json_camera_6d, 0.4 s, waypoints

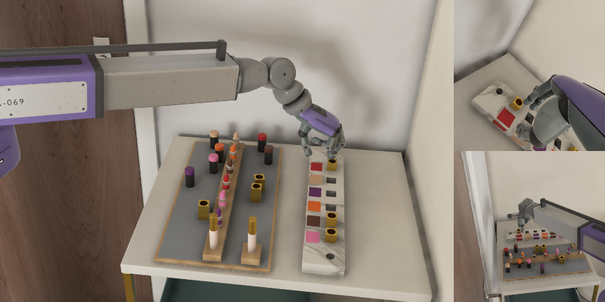R 214 0 1302, 0 83 55, 100 4 -6, 33, tips 15 23 122, 24 71 123, 6 71 123, -8 29 72, -18 31 65. Base. Camera 1619, 0 -83 -55
{"arm": {"position": [0.214, 0.000, 1.302], "rotation": [0.072, -0.552, 0.831, 0.997, 0.040, -0.060], "gripper": 0.033, "thumb": [0.015, 0.023, 0.122], "index": [0.024, 0.071, 0.123], "middle": [0.006, 0.071, 0.123], "ring": [-0.008, 0.029, 0.072], "little": [-0.018, 0.031, 0.065]}, "base": [0.000, 0.000, 0.000]}

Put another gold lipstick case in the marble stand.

{"arm": {"position": [0.091, 0.029, 1.267], "rotation": [-0.137, -0.547, 0.826, 0.991, -0.073, 0.116], "gripper": 0.032, "thumb": [0.015, 0.023, 0.122], "index": [0.024, 0.072, 0.123], "middle": [0.006, 0.071, 0.123], "ring": [-0.008, 0.031, 0.077], "little": [-0.018, 0.033, 0.069]}, "base": [0.000, 0.000, 0.000]}
